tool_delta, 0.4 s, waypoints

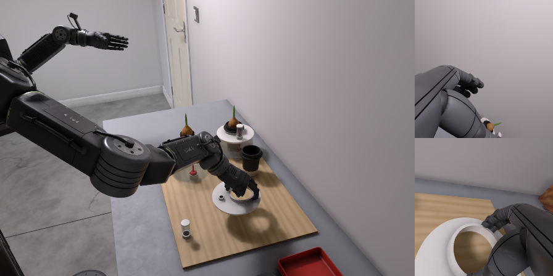R 76 650 730, 10 97 21, 92 0 -40, 71, tips 13 -1 104, 20 82 105, 6 83 106, -8 35 48, -18 34 43. L -356 328 1232, 82 3 -57, -55 -27 -79, 81, tips 13 10 103, 18 -89 104, 3 -89 105, -11 -90 102, -24 -88 86. Base. Camera 746, -2 53 85, 100 4 0

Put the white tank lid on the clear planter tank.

R537448478509500462484t502525499i499485501m500490499r500501499l500500500 L500500500500500500500 B500500500
